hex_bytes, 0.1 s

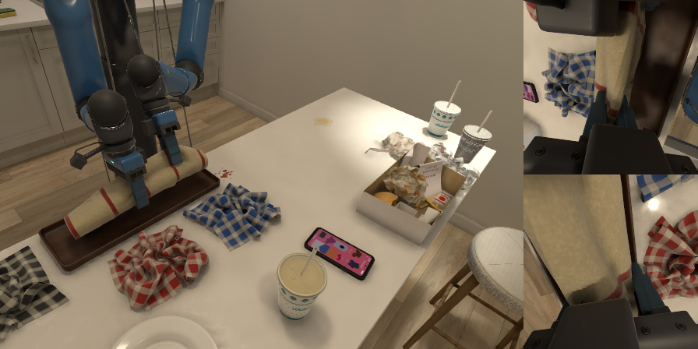R -252 576 598, 15 98 -13, 71 -20 -67, 53. L -177 534 701, 32 88 -34, -57 47 68, 16. Base. Camera 1560, 6 63 78, 100 -9 0

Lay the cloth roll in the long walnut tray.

800800800800800800883800800800800800800E927F97D4800
